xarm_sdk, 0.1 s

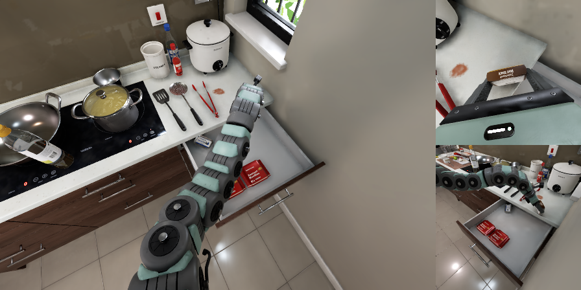R 858 294 910, 55 26 -79, 41 -91 -1, 87. Base. Camera 271 40 1578, 37 29 -88, 61 -79 0
arm.set_servo_cartesian([858.2, 294.5, 910.3, -179.1, -37.7, 23.3])
arm.set_gripper_position(670)
base.move(0.0, 0.0, 0.0)

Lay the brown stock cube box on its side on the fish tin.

arm.set_servo_cartesian([838.8, 289.1, 936.6, -172.7, -34.3, 14.1])
arm.set_gripper_position(649)
